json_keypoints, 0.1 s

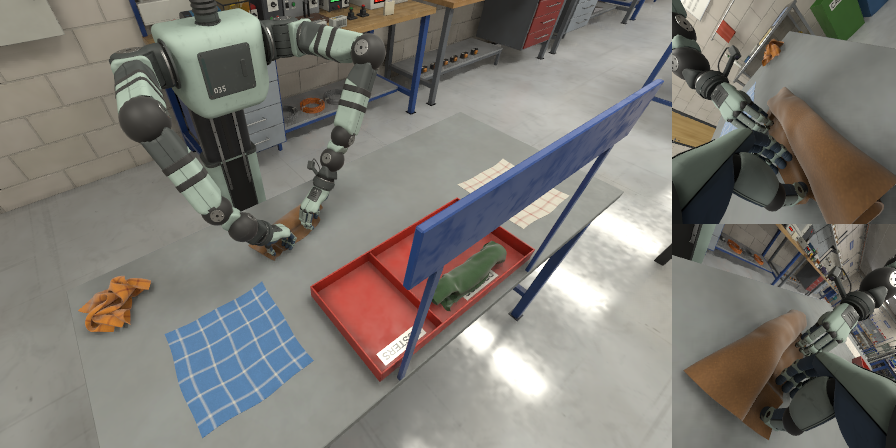R 467 -82 13, 0 0 -100, -25 97 0, 30, tips 12 18 105, 18 61 105, 4 61 105, -11 62 103. L 427 54 15, 0 0 -100, -30 95 0, 30, tips 13 -18 104, 18 -60 105, 3 -61 105, -10 -61 102. Base. Camera 1086 -309 770, -57 40 -72, 58 82 -1
{"right": {"points": [467.2, -82.3, 132.8, 473.3, -106.7, 12.8, 460.9, -58.2, 12.8], "thumb": [12.4, 17.9, 104.5], "index": [17.8, 60.5, 105.0], "middle": [3.5, 60.6, 105.0], "ring": [-10.5, 61.7, 102.6]}, "left": {"points": [426.3, 53.6, 135.4, 419.1, 77.2, 15.4, 434.0, 29.9, 15.4], "thumb": [13.1, -18.3, 104.5], "index": [17.5, -60.5, 105.1], "middle": [3.4, -60.5, 105.4], "ring": [-10.5, -61.2, 102.4]}, "base": [0.0, 0.0, 0.000]}

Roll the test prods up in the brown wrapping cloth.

{"right": {"points": [466.7, -82.7, 129.4, 472.8, -107.1, 9.4, 460.4, -58.6, 9.4], "thumb": [12.3, 17.9, 104.6], "index": [17.7, 60.5, 105.2], "middle": [3.5, 60.4, 104.9], "ring": [-10.6, 62.2, 102.6]}, "left": {"points": [425.7, 54.0, 131.8, 418.3, 77.8, 11.8, 433.3, 30.2, 11.8], "thumb": [13.0, -18.7, 104.1], "index": [17.5, -59.7, 105.1], "middle": [3.4, -60.8, 105.4]}}
